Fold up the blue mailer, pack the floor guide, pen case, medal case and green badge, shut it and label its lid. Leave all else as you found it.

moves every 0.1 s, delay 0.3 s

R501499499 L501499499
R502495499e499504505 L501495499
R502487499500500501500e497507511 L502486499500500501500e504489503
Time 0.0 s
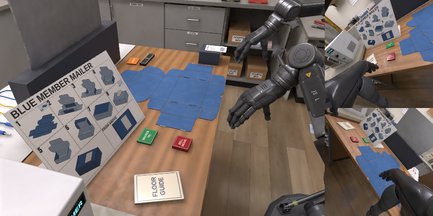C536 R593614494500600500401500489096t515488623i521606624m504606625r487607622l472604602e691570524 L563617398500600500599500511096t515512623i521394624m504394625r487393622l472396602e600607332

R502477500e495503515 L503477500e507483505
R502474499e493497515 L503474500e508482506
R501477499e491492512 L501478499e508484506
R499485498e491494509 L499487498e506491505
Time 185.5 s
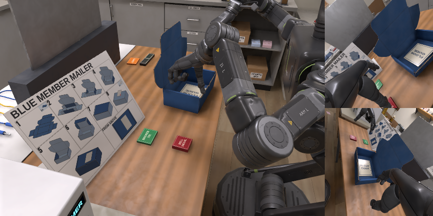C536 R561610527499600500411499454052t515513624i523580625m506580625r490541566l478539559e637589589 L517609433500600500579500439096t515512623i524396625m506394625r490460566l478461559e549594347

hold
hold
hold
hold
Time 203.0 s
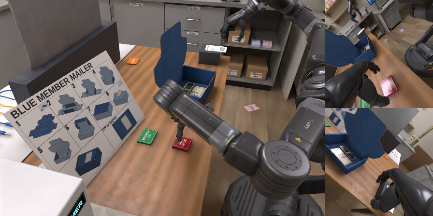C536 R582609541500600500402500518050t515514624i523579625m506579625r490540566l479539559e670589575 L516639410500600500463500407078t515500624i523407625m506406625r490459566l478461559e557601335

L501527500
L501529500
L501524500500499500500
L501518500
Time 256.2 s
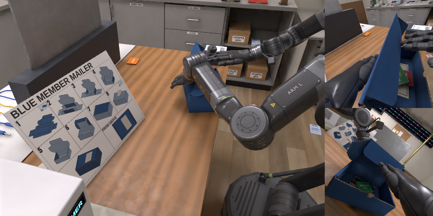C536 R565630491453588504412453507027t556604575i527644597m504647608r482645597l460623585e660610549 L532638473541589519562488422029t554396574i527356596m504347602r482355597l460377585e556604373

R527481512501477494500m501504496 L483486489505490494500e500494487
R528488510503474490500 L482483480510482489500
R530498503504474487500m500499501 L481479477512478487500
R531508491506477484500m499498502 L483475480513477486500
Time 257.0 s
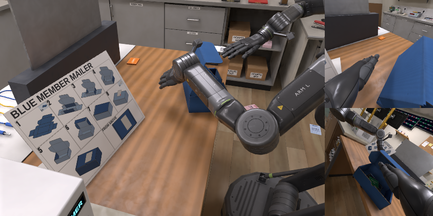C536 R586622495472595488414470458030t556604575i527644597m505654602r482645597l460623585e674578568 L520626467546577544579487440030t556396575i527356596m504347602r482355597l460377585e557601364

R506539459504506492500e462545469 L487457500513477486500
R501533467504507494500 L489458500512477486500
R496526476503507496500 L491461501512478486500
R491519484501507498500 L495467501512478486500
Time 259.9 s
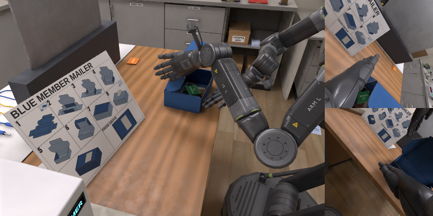C536 R566651454500600500400500500030t556604575i527644597m504653603r483645597l460623585e627612525 L514595466502519598583445509030t556396575i527356596m504347602r482355597l460377585e567611360

R502499500m500501498
R505499499
R510497499m500502498
R515495500
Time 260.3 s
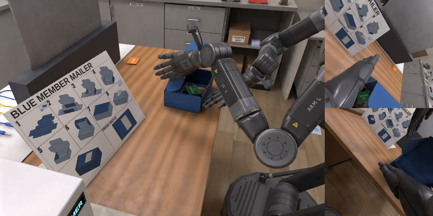C536 R566651454500600500400500501028t556604575i527644597m504651605r483644598l460623585e627612525 L514595466502519598583445509030t556396575i527356596m504347602r482355597l460377585e567611360

R519491511495504501500
R522488525488509502500e531503530
R525485540481514502500e548501542
R529483547477517503500e562498546
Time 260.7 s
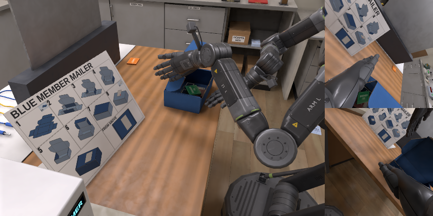C536 R570649454500600499400500501030t556604575i527644597m504653602r483645597l460623585e628613525 L514595466502519598583445509030t556396575i527356596m504347602r482355597l460377585e567611360

R528482548476518503500e569493544
R526481547476518503500e571486540
R516477545476518503500e563479534
R506473543476518503500
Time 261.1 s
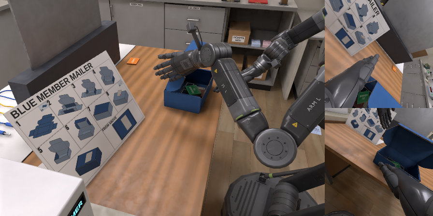C536 R580643468493596474402499521030t556604575i527644597m504653602r483645597l460623585e646613540 L514595466502519598583445509030t556396575i527356596m504347602r482355597l460377585e567611360

R492467541476518503500
R482463538476518503500
R475460537476518503500
R473460536476518503500
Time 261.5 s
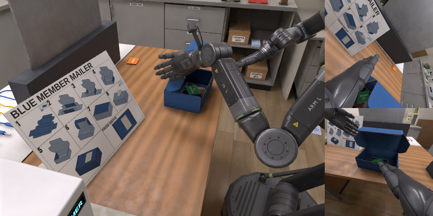C536 R585633485479582447410505544030t556604575i527644597m504653602r483645597l460623585e672606554 L514595466502519598583445509030t556396575i527356596m504347602r482355597l460377585e567611360

R472460536476518503500 L502500500500499501500
R472460535476518503500e500491505 L506500500501498502500
R468463533476518503500e492497502 L509500500
R461467530476518503500e481506497 L509500501501499502500
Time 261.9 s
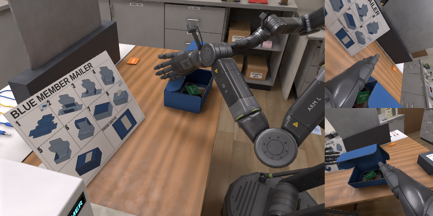C536 R575617499460560431423520561030t556604575i527644597m504653602r483645597l460623585e679599559 L514595466501519598583445509030t556396575i527356596m504347602r482355597l460377585e567611360

R453474524478517503500e469516490 L507501500501498502500
R448481517481514503500e460519485 L507500500
R451488511485512502500e460517484 L506500500500499501500
R459492507489509502500 L506501500500499501500
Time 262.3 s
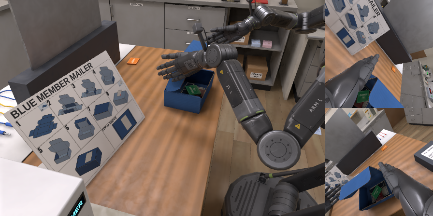C536 R560601512440534427438539569030t556604575i527644597m504653602r483645597l460623585e675597559 L517596466499518598584447511030t556396575i527356596m504347602r482355597l460377585e569612360

R473495497494506501500 L507500505
R486498486 L510499511
R495500478 L513499516
R499501476500501500500 L515500518
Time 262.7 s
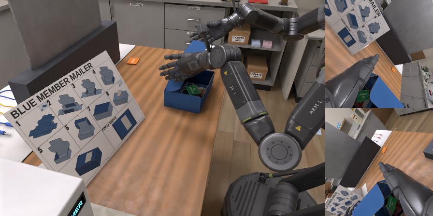C536 R541596517429518432447551568030t556604575i527644597m504653602r483645597l460623585e660604554 L519596466496517598585448512030t556396575i527356596m504347602r482355597l460377585e571614360

R500501475 L515501519e501508517
R499501476 L515501519e501508517
R497501478 L513500518e501507517
R495500481 L509499517e500506517
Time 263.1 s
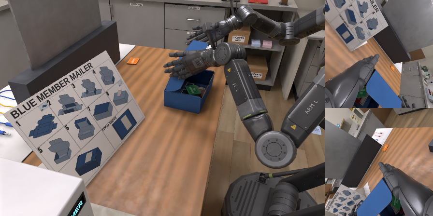C536 R538597509428517433448551569030t556604575i527644597m504653602r483645597l460623585e654607549 L524597472496517598585448512030t556396575i527356596m504347602r482355597l460377585e572617366

R496499487 L506499512e500504512
R498499493r499498502 Le500503506
Rr499498503 Li500501500r500503504
Lm499502503r500504505
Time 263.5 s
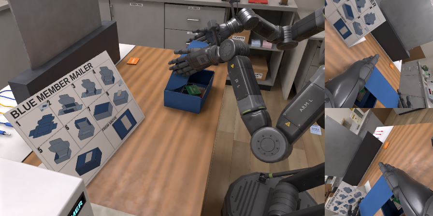C536 R537597501427518434449551569030t556604575i527644597m505653602r483648593l460623584e649610544 L528597479496518598585449513030t556396575i527356596m505346601r482352593l460377584e572620373

Rr499497504
Rm500498503r499495506 Lm499503503r499505506l499501501
R501500497499498502500r499494507 L504500503502501500500r499505506
R504502495499498504500m499497504r499494508l500498502 L507502502503501503500i500499498m499503503r500506507l500501501
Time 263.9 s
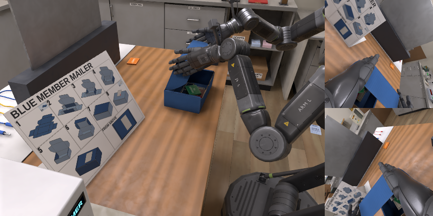C536 R537597501427518434450551570031t556604575i527644597m505655600r483649592l460623584e648611544 L528597479495519598585449514030t556396575i527357597m505345600r483352593l460377585e572621374

R508505493500498507500r499493508 L511505501504502505500m500502503r500506507l500501501
R513509491501498510500r499492509 L516510499506502509500i500499497m500503503r500506508
R516513490503498513500r499493508 L519513497507502511500i500499497m500502503r500506508
R518516489503498515500r499491510e535520487 L522516497507502513500i500499496r500508509
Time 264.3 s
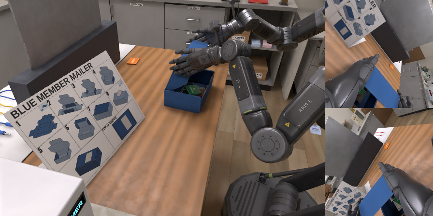C536 R537598501427517434448548571031t556604575i527644597m505655600r483648593l460622585e649612543 L529598479494518598586452514029t556396575i527357598m504347601r482352594l460378585e573621374

R518518489503498516500r499491510l500501499 L521518497508503514500i500498495r500509509l500499500
R518520489503498517500r499490511 L521519497508503515500i500497495
R517521489504497517500m499497503 L520520497508503515500i500500501m499504504
R515522490504497516500r499490511 L519521498508502514500i500502504r500508509l500500499
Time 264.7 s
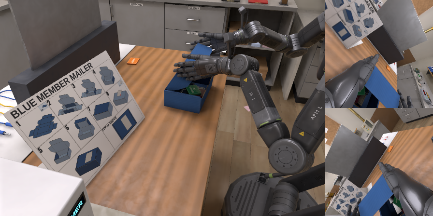C536 R544603498424510436441534574030t556604575i527644597m504655601r482647594l460622586e660618540 L535603476491510599593466512030t556396575i527357597m505346601r482353595l460378586e585626368

R514521490503497515500m499497503r499489511 L517521499508503514500i500502503m498503503l501500500
R511520491502498513500m499497503 L514519500507503512500m498503503r500509510
R508517492502497511500r499489511 L512516500506503510500r500510511
R505514493501497509500 L509513501505503507500r500511511
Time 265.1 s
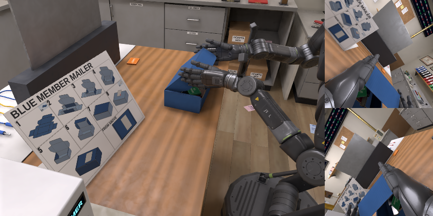C536 R550610496424499436436514576030t556604575i527644597m505653602r482646596l460623585e674627529 L541610474491500600599486509030t556396575i527356597m505346601r482353595l460377585e604630363

R504510494500497507500r499489511 L506510502504503505500m499503504r501511512
R501506495m498497503 L504506503m499504505r501511512
hold
Rr499489511 L502500504502503500500
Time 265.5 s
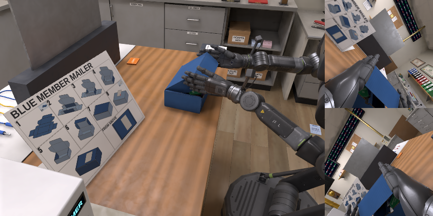C536 R554616494424492435435501576030t556604575i527644597m505653602r482646596l460623585e682632516 L545616472491494599600499509030t556396575i527356596m504346601r482354596l461377585e620632366

Rm498498502r499489511 Lm498504504r500510510
hold
Rm498499502r499489511
Lr501510510
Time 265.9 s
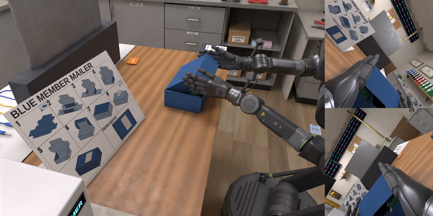C536 R554617494424491435435499576029t556604575i527644597m505652603r482645597l460623585e683633513 L545617472491492599600501509030t556396575i527356596m505346602r482354597l461377585e623633367

Rm498498503 Lm498503504
Lr502511510
Lm498503504
Rm497498502
